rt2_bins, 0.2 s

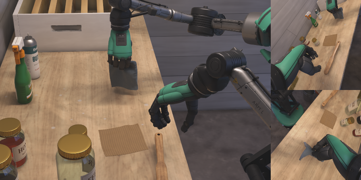R 527 -336 1001, -2 -48 -88, 2 88 -48, 0, tips 15 39 125, 23 51 126, 4 51 125, -12 47 122, -28 49 109. L 446 147 1097, 1 0 -100, -77 64 -1, 32, tips 15 -23 124, 21 -71 125, 4 -71 125, -12 -71 122, -27 -73 109. Camera 624 927 1664, -9 -85 -52, -100 9 2

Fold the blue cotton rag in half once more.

0 128 127 129 127 129 127 255 128 128 128 128 128 128 128 128 128 128 128 128 128 128 128 128 128 128 128 128 128 169 128 128 128 128 128 128 128 128 128 128 128 128 128 128 128
